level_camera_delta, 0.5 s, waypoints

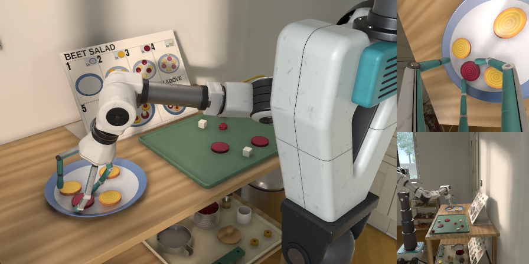R -287 657 840, -43 89 11, 86 45 -23, 69, tips 0 -43 199, 34 22 199, -34 22 199. Base. Camera 686, 1 49 87, 100 -2 0

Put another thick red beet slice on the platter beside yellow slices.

R523454516500500500509t500497500i505500500m494501501 B500500500
